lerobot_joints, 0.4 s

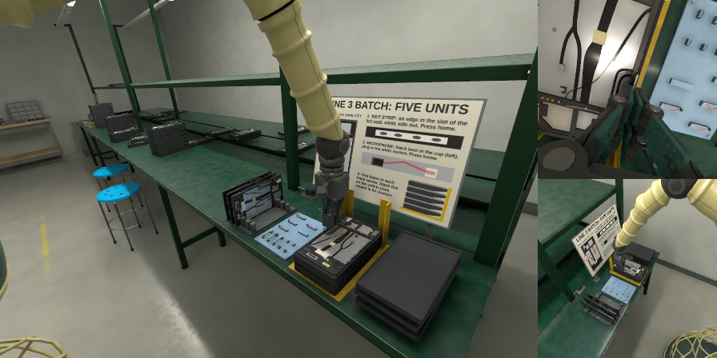R joints 117 6 -9 91 12 -27 -8, 783 -358 76, 0 0 -100, 21 98 0, 1. Torso joints 725. Camera 191 -614 503, 71 57 -41, 59 -80 -9
{"j1.pos": 117.0, "j2.pos": 6.2, "j3.pos": -8.8, "j4.pos": 90.6, "j5.pos": 11.7, "j6.pos": -27.0, "j7.pos": -7.7, "grip.pos": 1, "t1.pos": 725.4}

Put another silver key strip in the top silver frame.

{"j1.pos": 116.8, "j2.pos": 6.2, "j3.pos": -8.7, "j4.pos": 90.5, "j5.pos": 11.7, "j6.pos": -26.8, "j7.pos": -7.7, "grip.pos": 0, "t1.pos": 725.4}
